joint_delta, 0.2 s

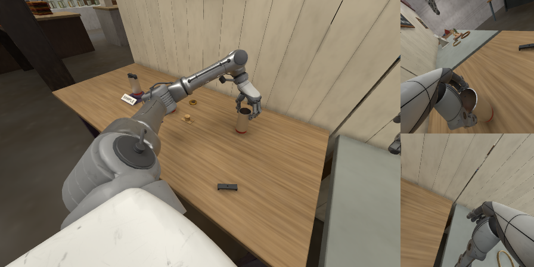R joints 106 50 -67 105 -101 94 -100, 558 -40 333, 0 0 -100, 100 -8 0, 104, tips 9 -10 133, 25 112 135, 7 113 135, -11 113 131. L joints 45 60 -22 92 101 -88 -48, 639 347 115, 0 0 -100, -15 99 0, 49, tips 13 -15 134, 25 -80 135, 6 -79 135, -11 -44 65. Torso joints 641. Base. Camera 110 63 543, 47 54 -70, 75 -66 0

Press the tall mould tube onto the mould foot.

R500500500501500500500500 L512506503502508490513485t503463490i498520495m500520493r500499497
